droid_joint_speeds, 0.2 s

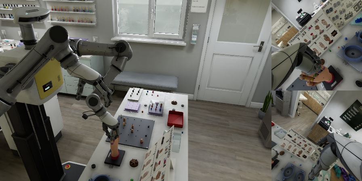R joints 70 75 -25 117 -100 102 -128, 515 -260 572, 0 0 -100, 100 0 0, 104, tips 9 -10 133, 25 112 135, 7 113 135, -11 113 131. L joints 95 21 -120 122 32 -71 133, 494 -68 198, 0 3 -100, -98 19 0, 5, tips 17 -39 134, 26 -57 135, 7 -62 136, -11 -47 60. Torso joints 885. Base. Camera 811 -812 951, -20 85 -49, 97 24 1

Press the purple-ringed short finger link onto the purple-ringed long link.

[0.00, 0.01, 0.00, 0.01, 0.00, 0.00, 0.01, 0.00, 0.000, 0.000, 0.000, 0.000, 0.000, 0.000, 0.000, 0.000, 0.000, 0.000, 0.000, 0.000, 0.00, 0.01, 0.00, 0.02, 0.00, -0.01, 0.00, 1.00, 0.000, 0.018, 0.003, 0.002, -0.007, 0.003, 0.002, -0.007, 0.003, 0.000, 0.000, 0.000, 0.002, 0.000, 0.000, 0.00]
